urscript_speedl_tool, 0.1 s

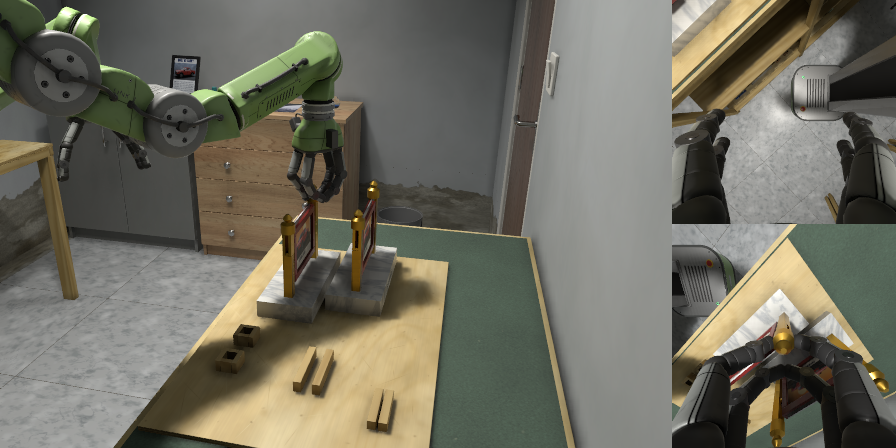R -30 371 1042, 0 100 0, 80 0 60, 18, tips 17 -17 146, 18 17 146, -18 5 142, -18 -4 142. L -440 327 1058, 16 95 -25, -83 0 -56, 126, tips 18 74 147, 18 -74 147, -18 -74 147, -18 74 147. Base. Camera 549, 0 38 92, 100 -1 0

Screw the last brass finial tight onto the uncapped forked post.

speedl(in_tool([0.000, 0.000, 0.000, 0.00, 0.00, 0.00]), a=5) # right
rq_move(248) # right
set_thumb([-0.003, -0.128, 0.097]) # right
set_index([0.000, 0.180, 0.160]) # right
set_middle([0.000, 0.120, 0.107]) # right
set_ring([0.000, -0.121, 0.116]) # right
speedl(in_tool([0.000, 0.000, 0.000, 0.00, 0.00, 0.00]), a=5) # left
rq_move(0) # left
set_thumb([0.000, 0.000, 0.000]) # left
set_index([0.000, 0.000, 0.000]) # left
set_middle([0.000, 0.000, 0.000]) # left
set_ring([0.000, 0.000, 0.000]) # left
set_base([0.000, 0.000, 0.00])
